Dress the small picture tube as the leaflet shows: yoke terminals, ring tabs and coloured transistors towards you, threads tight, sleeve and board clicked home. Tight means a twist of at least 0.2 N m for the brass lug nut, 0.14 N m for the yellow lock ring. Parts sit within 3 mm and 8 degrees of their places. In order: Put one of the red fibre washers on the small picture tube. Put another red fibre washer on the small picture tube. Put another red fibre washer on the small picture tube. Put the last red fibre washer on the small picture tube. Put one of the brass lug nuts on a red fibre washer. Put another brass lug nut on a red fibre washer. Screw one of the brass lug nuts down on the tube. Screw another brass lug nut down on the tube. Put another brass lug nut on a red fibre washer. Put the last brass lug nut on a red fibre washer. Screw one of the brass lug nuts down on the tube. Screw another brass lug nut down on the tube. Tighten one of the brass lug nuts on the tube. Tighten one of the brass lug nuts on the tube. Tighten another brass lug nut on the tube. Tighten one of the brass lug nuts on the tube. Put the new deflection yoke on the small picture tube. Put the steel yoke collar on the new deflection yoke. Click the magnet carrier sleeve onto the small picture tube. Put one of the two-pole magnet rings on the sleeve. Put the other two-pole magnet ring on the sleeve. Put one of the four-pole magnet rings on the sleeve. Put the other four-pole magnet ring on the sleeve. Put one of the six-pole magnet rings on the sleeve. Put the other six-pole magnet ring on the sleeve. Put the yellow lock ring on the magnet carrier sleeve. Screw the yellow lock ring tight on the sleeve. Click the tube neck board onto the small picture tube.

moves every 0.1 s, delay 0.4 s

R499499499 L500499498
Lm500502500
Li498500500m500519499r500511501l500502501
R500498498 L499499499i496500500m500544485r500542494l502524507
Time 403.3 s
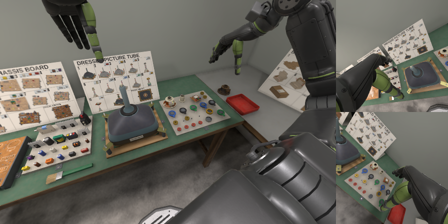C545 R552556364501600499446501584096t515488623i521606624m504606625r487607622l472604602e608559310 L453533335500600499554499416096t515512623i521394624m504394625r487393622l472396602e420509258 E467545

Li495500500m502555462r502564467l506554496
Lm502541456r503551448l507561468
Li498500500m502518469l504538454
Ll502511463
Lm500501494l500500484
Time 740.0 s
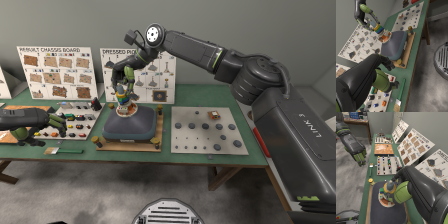C547 R458577344477587456411500546021t514521624i515569625m506544570r490540562l479540556e552545312 L406593304499600500427499432041t515481624i524425625m507425625r490460566l478460559e369557218 E502547

R502499498500514500500
R502499498500514500500
R502499498500514500500t506524494m500501498r499501499l500501498e511482496
R502499498500515500500
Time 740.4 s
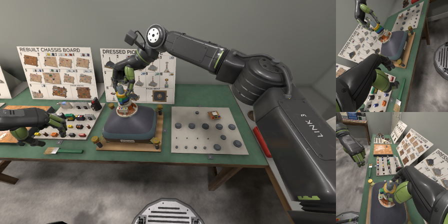C547 R458577344475587457413500550021t514521624i515569625m507544566r491540559l479540554e554544312 L406593304499600500427499432041t515481624i524425625m507425625r490460566l478460559e370557218 E502547

R502499498500515501500
R501500498500514501500t509524494r500502499
R501500498500510500500
R501500498501507500500
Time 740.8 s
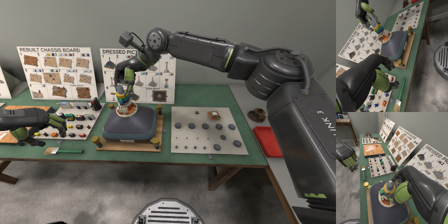C547 R458577344467587462425500566020t511521624i515569625m507544564r490541557l479541552e560539311 L406593304499600500427499432041t515481624i524425625m507425625r490460566l478460559e369557218 E502547

R501499499500499500500
hold
hold
R500499499t510523494
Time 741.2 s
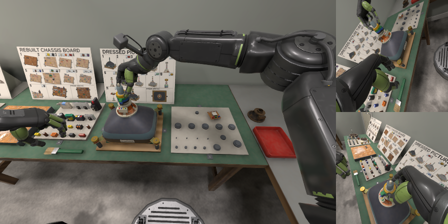C547 R458577344461586469438500579020t510522624i515569625m507545563r490543556l478542551e562531308 L406594304499600500427499432041t515481624i524425625m507425625r490460566l478460559e369557218 E502547

hold
hold
R500499498500506501500
R501499498500511501500
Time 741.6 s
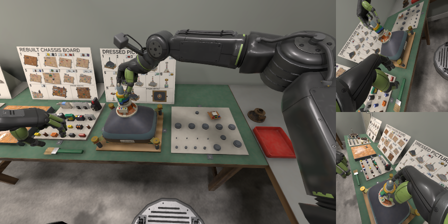C547 R458577344461586468437501578020t511522624i515569625m507545563r490543556l478542551e563532308 L406594304499600500427499432041t515481624i524425625m507425625r490460566l478460559e369557218 E502547

R501499498501509500500t511524494i503477493
hold
hold
hold
Rt506515497i501486496
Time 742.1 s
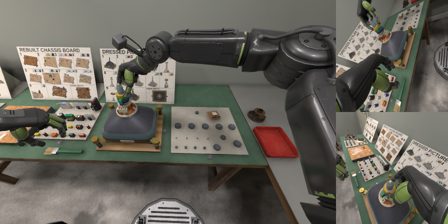C547 R458577344459586471443500582021t511522624i515569625m507545563r490543556l478542551e563529307 L406594304499600500427499432041t515481624i524425625m507425625r490460566l478460559e369557218 E502547

Rt501503500i500498500
Rt500498500i500502500
Rt500496500i500504500
Rt501494500i500507500m500499502r500499501l500499501
Rt502494500i500507500m500499506r500499502l501497503
Rt502497500m500498507r500498506l500499504
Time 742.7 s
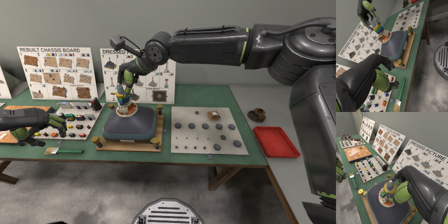C547 R458577344458587473445500584023t512520624i515571626m507545563r490543556l478542551e563527307 L406594304499600500427499432041t515481624i524425625m507425625r490460566l478460559e369557218 E502547

Rt502500501i500502500m500499507r500499504l500499503
R503497501m500500506r500497504l500500506
R509494504t501501500r500498503l501499504
R517491509r500499503l501500504
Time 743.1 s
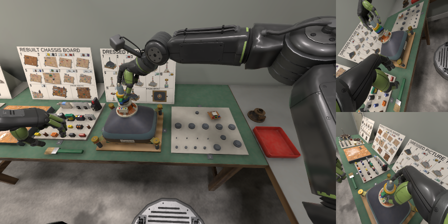C547 R458577344458587473446500584031t513514624i515578626m507544566r490542557l479540552e563527307 L406594304499600500427499432041t515481624i524425625m507425625r490460566l478460559e369557218 E502547

R525488513r500500502
R530489514500499500500t500505500i500495500r500501503e519505499
R531496512502495499500e519509500
R532504509505490498500i500495500e521516501
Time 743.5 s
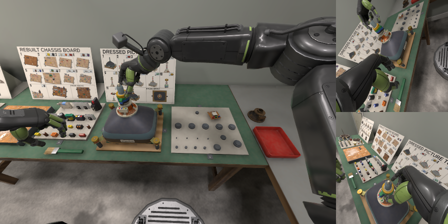C547 R461576345458587473446500584031t515515624i515579626m507543573r490539563l479539558e564527307 L406594304499600500427499432041t515481624i524425625m507425625r490460566l478460559e370557218 E502547

R536511506506486497500t501500500i500498500e523522501
R540515505507484497500t501507499i501491499m500500499r500500499l500500499e525526500
R541517505508483497500t500502500i500497500m500500501r499500500l500499500e524524498
R541517505507483497500t500511498i501488497m500500499r500500498l500500499e521522497
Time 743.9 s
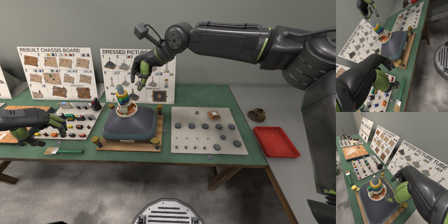C547 R473573351460588473442499581025t515519624i515574626m507543574r490540566l479539559e572530306 L406594304499600500427499432041t515481624i524425625m507425625r490460566l478460559e369557218 E502547

R541517505507483497500t499499500i499503500m500500501r500500501l500500501e519521496
R542517505508483497500t500498501e517520496
R541517505508483497500e515517495
R541517505507483497500
